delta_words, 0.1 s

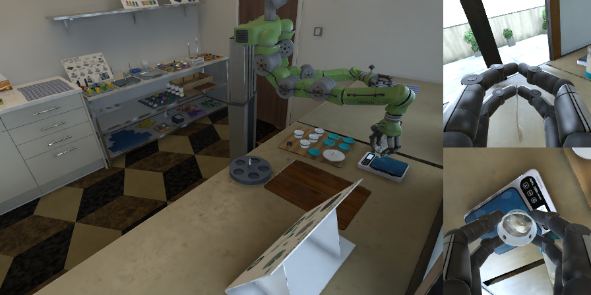R 683 659 962, 0 100 -1, -27 1 96, 32, tips 19 -24 146, 18 24 146, -18 24 146, -18 -24 146. L 946 543 1461, 39 0 -92, -89 26 -37, 0, tips 18 7 146, 18 -6 146, -18 -7 146, -18 8 147. Base. Camera 759, -2 54 84, 100 5 0

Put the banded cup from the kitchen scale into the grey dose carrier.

R right 0 close 15t500504498i500494499m500493498r500507499 L right 0t500499499i500503499m500504498r500496498 B497505488
